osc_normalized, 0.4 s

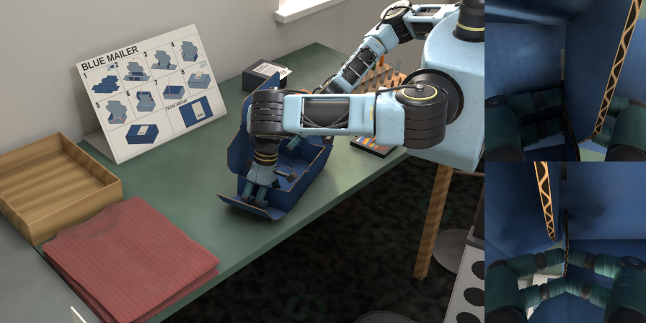R 499 -112 852, 58 1 -82, -1 100 0, 0, tips 19 -6 109, 19 7 109, -19 5 107, -19 -5 106. L 455 115 792, 0 19 -98, -2 98 19, 0, tips 19 8 106, 19 -7 105, -19 -6 105, -19 8 106. Base. Camera -128 1197 1807, 41 -70 -58, -86 -51 0

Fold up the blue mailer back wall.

[0.000, 0.000, 0.000, 0.000, 0.000, 0.000, 1.00, 0.000, -0.021, 0.010, 0.000, 0.037, 0.032, 0.000, 0.026, 0.019, 0.000, -0.027, 0.018, 0.000, 0.000, 0.000, 0.000, 0.000, 0.000, 1.00, 0.000, 0.000, 0.000, 0.000, 0.000, 0.000, 0.000, 0.000, 0.000, 0.000, 0.000, 0.000, 0.000, 0.000, 0.000]
